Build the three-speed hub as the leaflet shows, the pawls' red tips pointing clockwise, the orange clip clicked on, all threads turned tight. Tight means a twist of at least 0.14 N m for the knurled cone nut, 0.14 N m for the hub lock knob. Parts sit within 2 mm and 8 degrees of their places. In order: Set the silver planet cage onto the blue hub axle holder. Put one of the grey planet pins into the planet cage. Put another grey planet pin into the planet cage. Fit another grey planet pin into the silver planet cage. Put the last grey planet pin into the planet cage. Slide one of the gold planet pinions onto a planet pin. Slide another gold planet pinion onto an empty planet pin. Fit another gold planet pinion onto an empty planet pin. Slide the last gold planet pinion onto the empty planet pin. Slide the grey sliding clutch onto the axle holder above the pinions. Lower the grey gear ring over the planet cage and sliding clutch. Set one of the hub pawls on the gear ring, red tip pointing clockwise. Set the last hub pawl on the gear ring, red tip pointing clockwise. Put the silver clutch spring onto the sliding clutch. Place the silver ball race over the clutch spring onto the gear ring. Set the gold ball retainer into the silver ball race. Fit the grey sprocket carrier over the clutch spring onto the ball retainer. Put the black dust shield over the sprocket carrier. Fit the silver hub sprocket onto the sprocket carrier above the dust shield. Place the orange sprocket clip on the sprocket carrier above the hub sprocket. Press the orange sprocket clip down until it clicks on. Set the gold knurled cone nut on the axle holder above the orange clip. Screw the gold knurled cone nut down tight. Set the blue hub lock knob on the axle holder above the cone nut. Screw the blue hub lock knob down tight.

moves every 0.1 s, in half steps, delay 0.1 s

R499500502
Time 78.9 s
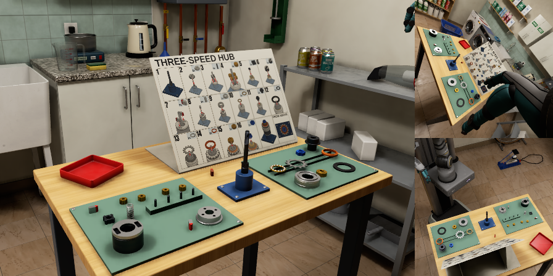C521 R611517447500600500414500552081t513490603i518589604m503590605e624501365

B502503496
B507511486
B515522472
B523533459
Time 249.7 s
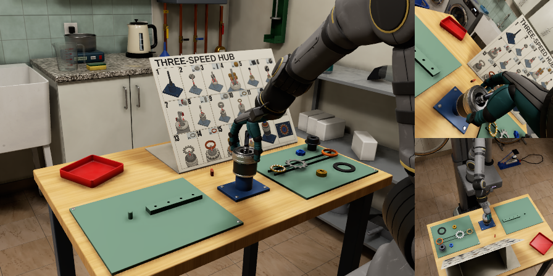C521 R521585447502600502443500582062t513501605i521576605m506576605e555503359

Rt500497500
Ri499501500
R503498503
R506496505t500501500
R512498510497500503500
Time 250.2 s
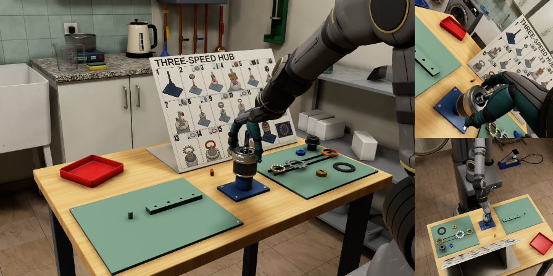C521 R522584447502600502443500582068t513498605i520579605m506579605e555503359

R518506518496500505500
R528514526495500506500
R532518533493500508500
R531516529493500508500
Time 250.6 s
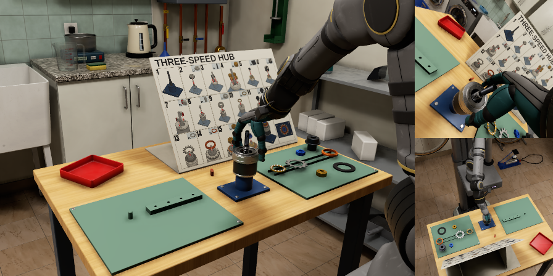C521 R524585450499600500443500582067t513499605i520579605m506579605e553504361

R520510520
hold
hold
hold
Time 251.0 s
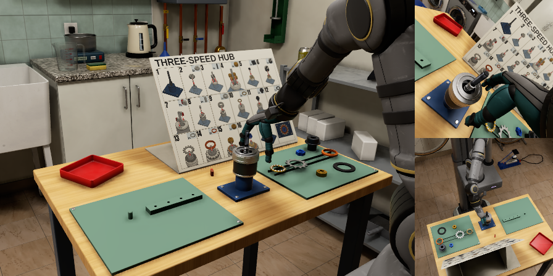C521 R528587453496600497443500582067t513499605i520579605m506579605e551505365

hold
Rt500499500i499502500m499495499
Rt500496500i497505500m498480493
Rt500493499i495507499m499463476
Rt500492499i494507499m500465464
Rt500494499m502479467
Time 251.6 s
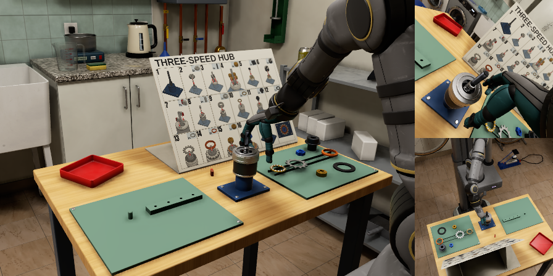C521 R528587453496600497443500582063t513496604i517585605m503558597e551505365

hold
Rm500498492
Rm500499497
R503502503t500502501i500497501
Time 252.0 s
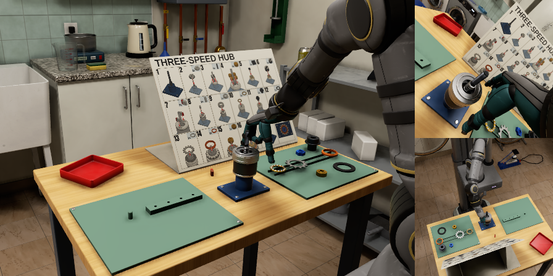C521 R528587453496600497443500582060t512490603i513587604m505537564e551505365

R515508516496500502500t500507501i500492499m500500499
R532518530493500505500t500510498i500488493
R555530550488498511500t500512494i500489489
R569540561486498517500i500492488
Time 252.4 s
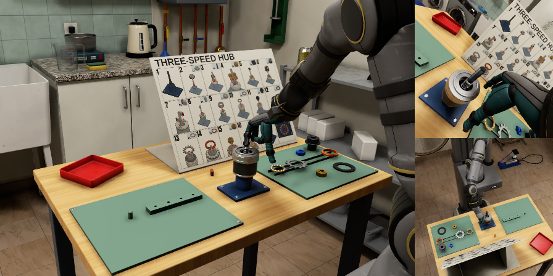C521 R531589456495600494443502582047t512496603i513575602m505536563e548508371

R575546569484500518500t501504495i500497494
R570548565484500518500t497498492i500498496
R553544548487500515500
R536538531491500511500t499498489
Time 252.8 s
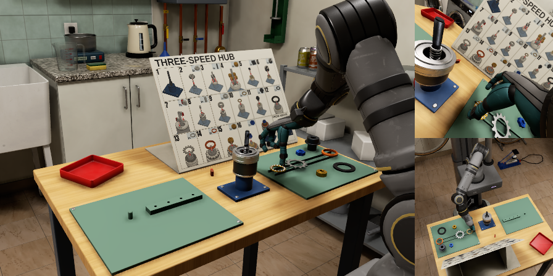C521 R542596466486598486443504582032t514508604i513570593m505536563e548516385

R517524514t499501493
Rt500501499i500499500
R502502501t500503501i500496499m500500499
Rt500502498i499500500m501500500
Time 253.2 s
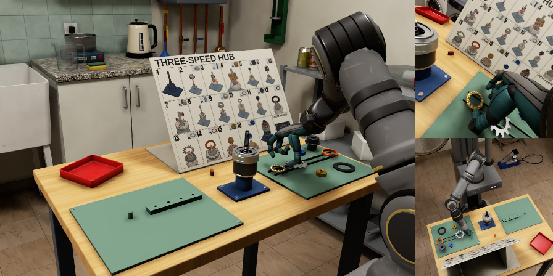C521 R546601470481596481442504582032t513508593i513569591m505536563e550521393

Ri500501500
R499502502
R494510498e492504501
R488518492m499500500e489506501
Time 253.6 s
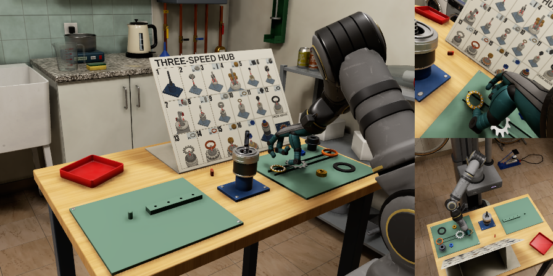C521 R547601470481596482442504582030t513510591i513569591m506536562e550521393

R488524492
R491524495
R497518497
hold
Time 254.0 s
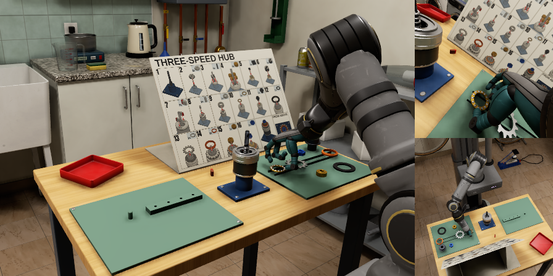C521 R545605469481597482442504582030t513510591i513569591m505536562e548522393

hold
hold
Rt500502499i500497500
Rt501507499i501495500
Rt500505499
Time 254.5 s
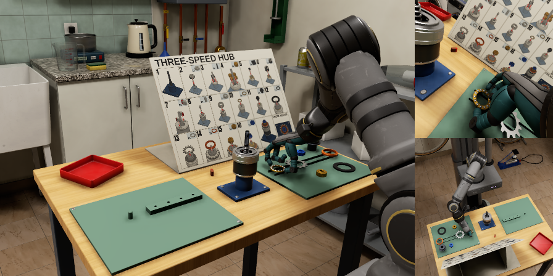C521 R545606469481596482442504582029t513511591i513567591m505536562e548523393

Rt500504500i500495500
Rt500502500i500495500
Rt500499500i500499500
Rt500502500i500497499m500500498
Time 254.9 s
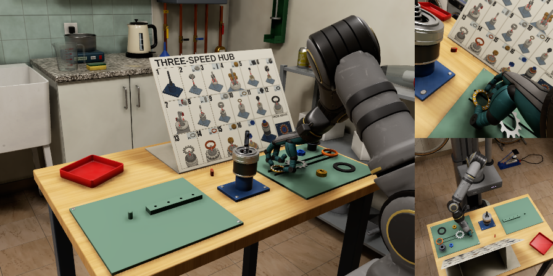C521 R545606469481596482442504582023t513514590i514563591m505536562e548522393

hold
Rt500504499i500496499m501500497
hold
Rm500500498
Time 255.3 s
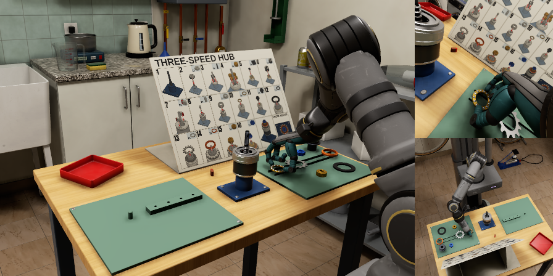C521 R545606469481596482442504582022t513515590i514562591m505536560e548522393

Rm500500498
Rt500504499i501495499
hold
R499498502t500505499i501494499m500500498
R499484502
R498466499t500508498i501492498m500500498
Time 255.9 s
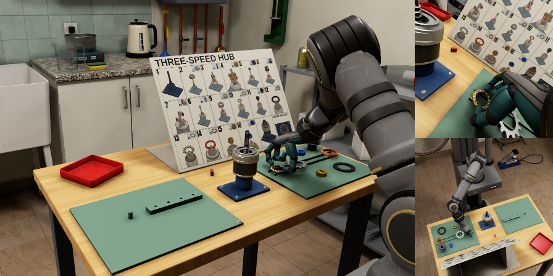C521 R545606469481596482442504582022t514515590i514562591m505537557e548522393

R492438493499500502500
R486418485t500509498i501491497m500501498
R474402475499500502500t500507498i501493498
R462398465499500502500t500504499i501495499m500501498
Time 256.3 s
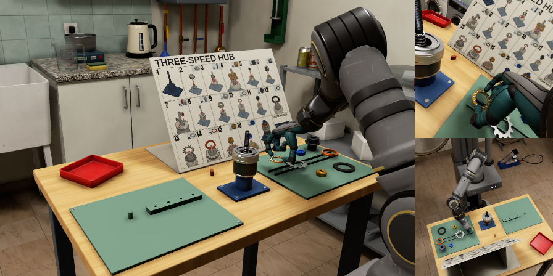C521 R543597468481596481442504582021t513515591i514562592m505537555e549518389

R448400453497500503500t500505499e504452425
R442408445i501494498e509454421
R434418438497498503500t501507499i501493498
R433430437497498503500t501508498i501492497
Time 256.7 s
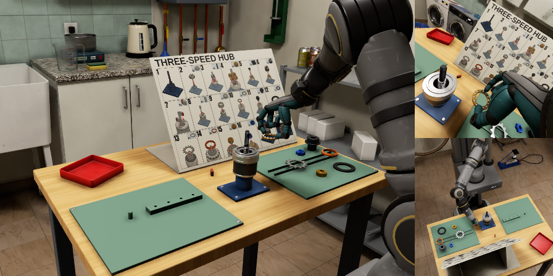C521 R535579460479596481443504582022t513516591i514562592m505538553e550510376

R439448442i501491497
R447466452497500503500t500509497i501490497
R462492465
R475516476
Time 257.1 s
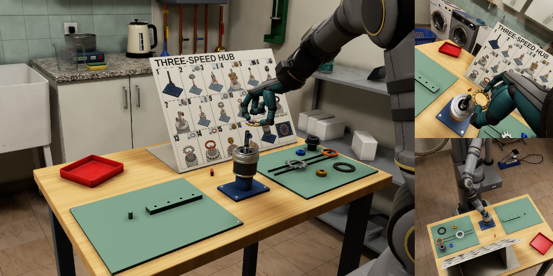C521 R523569449478595480442504582022t514516591i514562592m505538553e557503363

R486544488t500508498i501492497m500500499
R495562496t500505498i501494498
R500568500t500504499i501495499
R502558501m500500501
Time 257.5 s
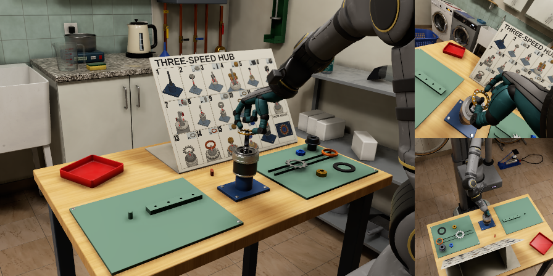C521 R521575447478595479442504581022t513516591i514562592m505538553e556503363

R502538501i501495498
hold
hold
hold
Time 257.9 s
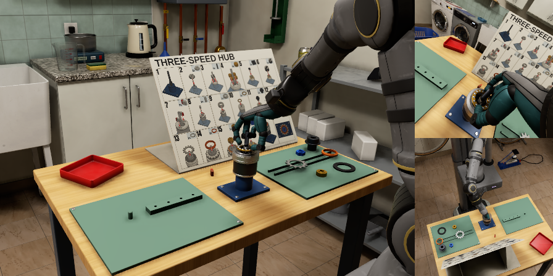C521 R521583447477595479442504581022t513516591i514562592m505538553e553505366

R500498503511500496500
R500498503521500494500
R502498501520500496500
hold
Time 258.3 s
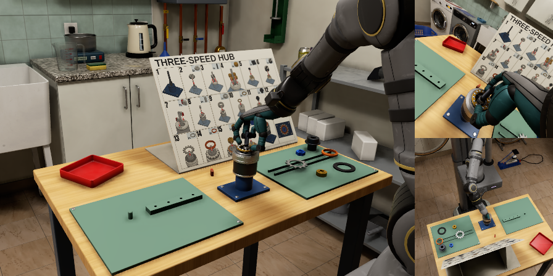C521 R521583447479597484442501582022t513516591i514562592m505538553e555504365

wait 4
R499500502
hold
R499502502
R500504500
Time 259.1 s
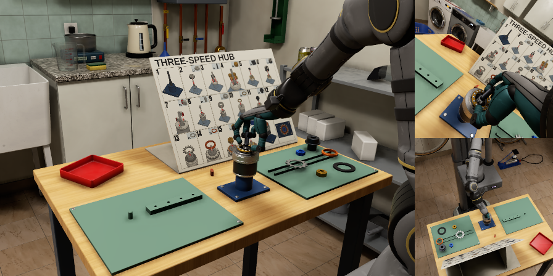C521 R521583447480597489442497582022t513516591i514562592m505538553e556503363

R500506500
R500506500
hold
hold
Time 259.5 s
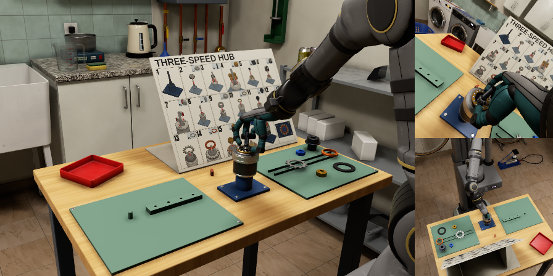C521 R521584447480597489442497582022t513516591i514562592m505538553e556504364

hold
Rt500503499i500496499
Rt500501500i500499500
Rt500499500i500501500
Rt500498500i500502500
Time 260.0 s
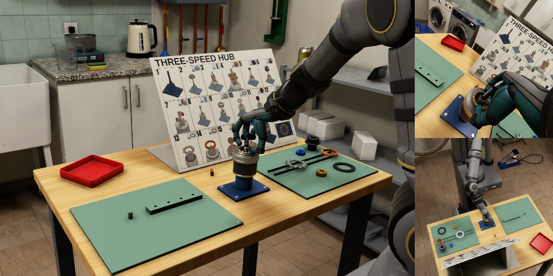C521 R521584447480597489442497582022t513516591i514562592m505538553e556504364

Rt500497500i500503500
Rt499495500i500506500m500499503
Ri499505500m500499505
Rt498498500m500499506
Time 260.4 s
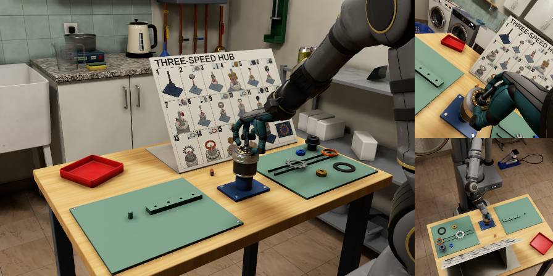C521 R521584447480597489442497582026t513512591i514566592m505537554e556504364

R500498503t500499500m500500505
R505488504m500500504
R509478508501502498500
R515472516501506498500
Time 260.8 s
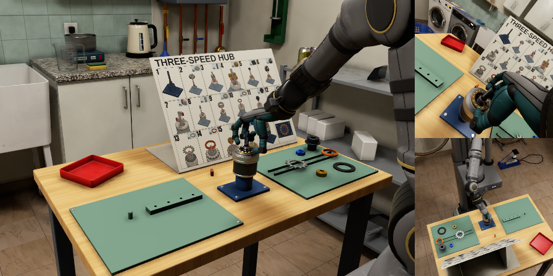C521 R521584447480597489442497582030t512510591i513569592m505537561e556504364

R521474521501506498500
R518482518
R511492512501502498500
hold
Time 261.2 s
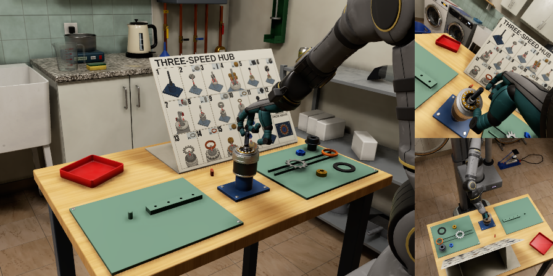C521 R524579450480598490445497583030t512510591i513569592m505537562e557503363

hold
hold
Rt501500501i500501501m500500501
Rt501497506i501505507m499501510
Rt502490511i502513512m499508527
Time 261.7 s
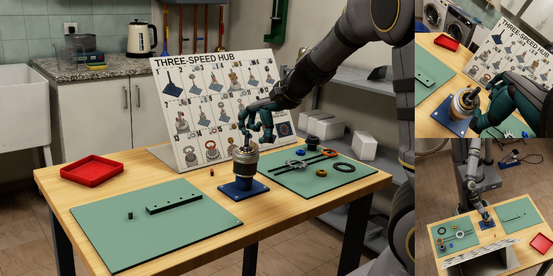C521 R525579451481598491445497583030t513510591i513569592m505537562e557503363

Rt500484511i505517510m499532539
Rt501483507i506513505m501550532
Ri503505501m501539516
Rt499495499i503501500m501526502
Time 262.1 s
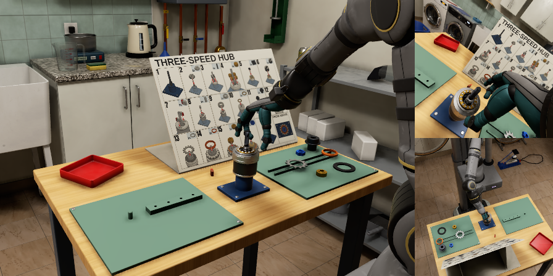C521 R525579450481598491445497583076t514492604i518589604m505573605e557503363

hold
hold
Rt499499500m500502500
hold
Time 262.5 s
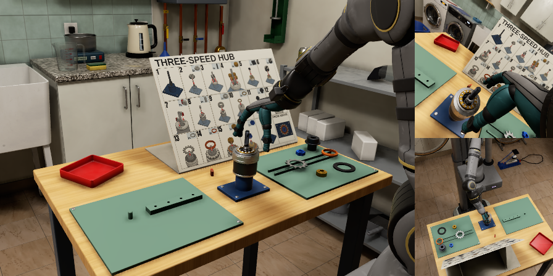C521 R525579450481598491445497583081t513489603i520589604m505589605e557503363

hold
R517502517500504500500t500510501i500493501m500495500
R534506537500508497500t500512501i500487501m500489500e472512523
R557510562502514494500t500512501i500486501m500488500e459520541
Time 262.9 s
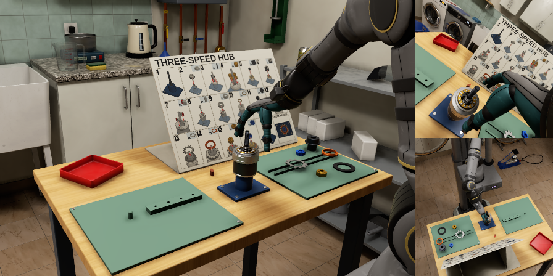C521 R527579453481598491446497584074t513497604i520582605m505584605e556504365

R571514580504518493500t500512500i500488500m500488500
R582516591505522491500t500511500i500495500m500488500
R588518597503524490500t500505500i500496500m500495500
R590518598503526490500t500504500i500496500m500495500
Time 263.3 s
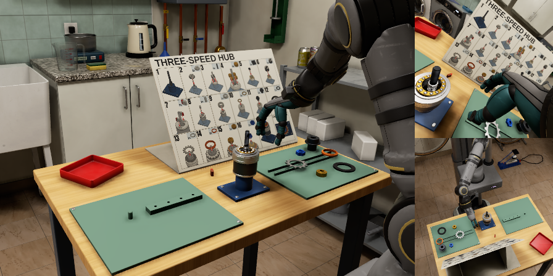C521 R539582466485599494455498589051t512508604i520571605m505571605e550508372

R593518598503528490500t500503500i500498500m500499500
R591518599505528488500t501509500i500496500m500496500
R590518598503528487500t500501500i500499500m500499500e499566578
R590518598503528487500t500508499i500495499m500495499e506574582
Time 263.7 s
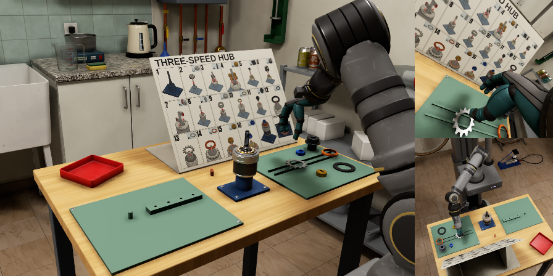C521 R557585485491600498472500596041t513514604i520567605m505568605e548519390

R590518598502526489500t500497500i500501500m500499500
R585520594503524490500t500497500i500501500m500501500
R578524588502522491500
R558526568504516493500m500501500
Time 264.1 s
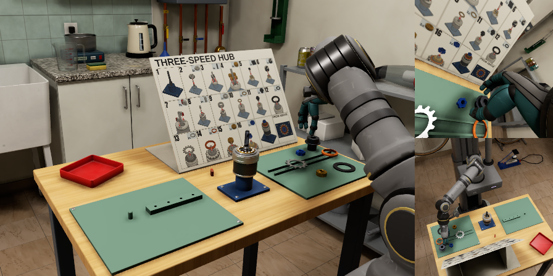C521 R572589502498600499487501599043t513512604i520567605m505568605e553534404

R539526547502512494500
R520516525
hold
hold
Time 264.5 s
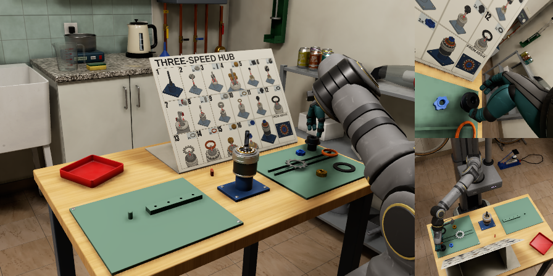C521 R577593508500600499492501600044t513511604i520567605m505568605e557540408

hold
hold
R496510499
R493522499
R493530499
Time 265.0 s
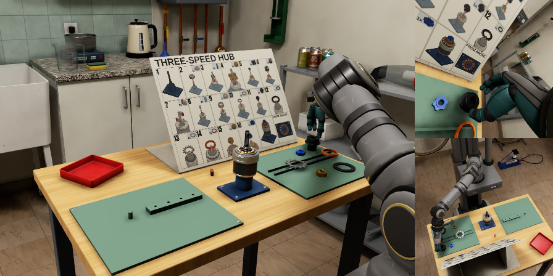C521 R577594508500600500492500600044t513511604i520567605m505568605e557541408

R494528500
R497518500
hold
hold
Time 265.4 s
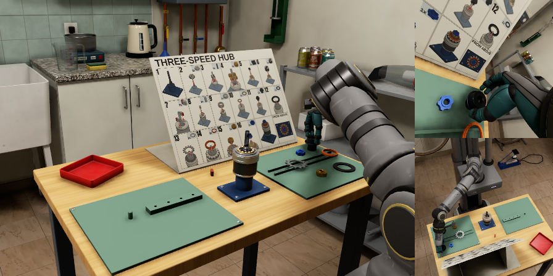C521 R576598508500600500492500600044t513511604i520567605m505568605e556541409

hold
Rt500503500i500497500m500498500
Rt500509500i500492500m500492500
Rt500502500i500497500m500497500
Rt500506500i500498500m500498500
Rt501512498i500495499m500496499
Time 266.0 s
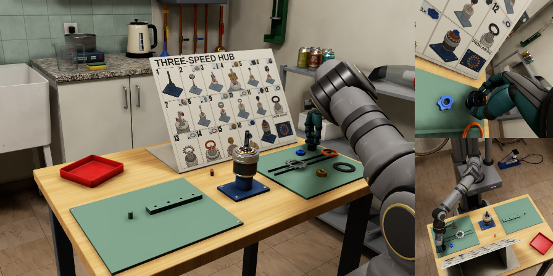C521 R576598508500600500492500600034t513516604i520562605m505563605e556542409

Rt502520495i499491498m500491497
hold
Rt501517496i499490498m500491498
Rt501516496
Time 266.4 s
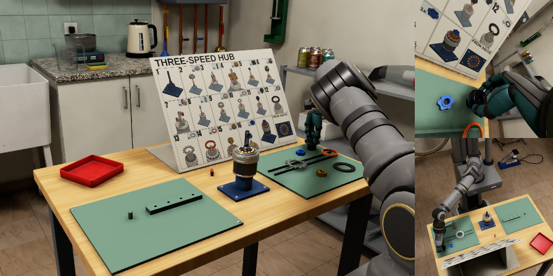C521 R576598508500600500492500600028t513521604i520561605m505561604e556542409

hold
hold
hold
R498496499
R495478493
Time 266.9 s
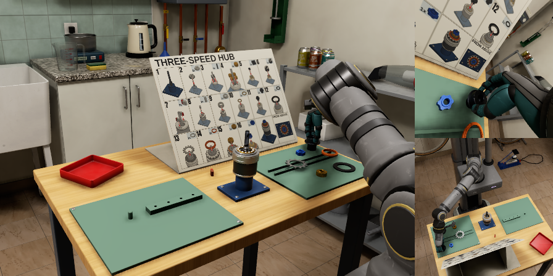C521 R576598508500600500492500600028t513520604i520561605m505561605e556542409

R488456487
R472434468
R452426448e446438449
R433426427
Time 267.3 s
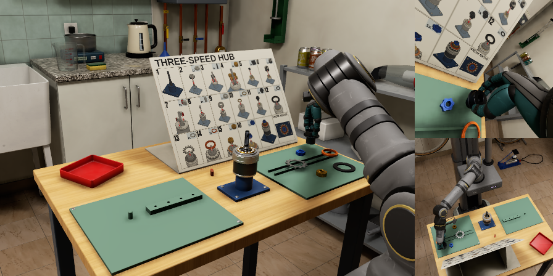C521 R572589503500600500492500600028t513520604i520561605m505561605e551534404

R424430417
R419436410
R419438407
R416440407e457444397
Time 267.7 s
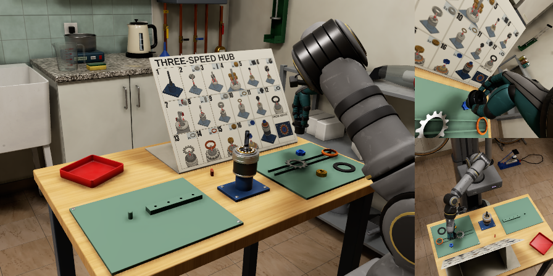C521 R560579490500600501492499600028t513520604i520561605m505561605e543524392

R416442407e462454397
R415444406e468464396
R415446406e475470394
R415448406e476480395
